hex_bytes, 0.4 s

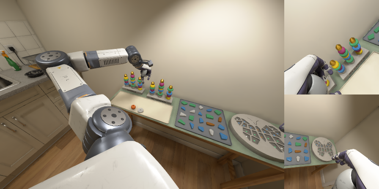R 365 186 138, 0 100 0, 89 0 46, 96, tips 15 -12 123, 21 106 124, 4 106 125, -13 107 122, -28 104 102. L 27 353 584, 0 100 0, -63 0 -78, 28, tips 15 -17 124, 15 -76 125, 6 -43 74, -10 -40 66, -22 -39 59. Base. Head 63 40. Camera 609, 0 64 77, 100 0 0

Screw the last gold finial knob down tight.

done
